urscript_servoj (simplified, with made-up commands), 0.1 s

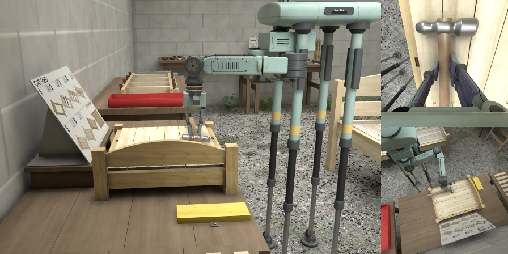R joints -99 99 87 110 -97 -90 78, 567 328 110, 0 5 -100, 100 0 0, 22. Torso joints 594. Base. Camera 680 1660 489, -7 -96 -26, -100 8 -1
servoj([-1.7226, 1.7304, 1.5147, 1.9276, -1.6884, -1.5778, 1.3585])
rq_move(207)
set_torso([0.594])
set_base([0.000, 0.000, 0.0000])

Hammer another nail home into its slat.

servoj([-1.7232, 1.7389, 1.4996, 1.9242, -1.7016, -1.5891, 1.3605])
rq_move(254)
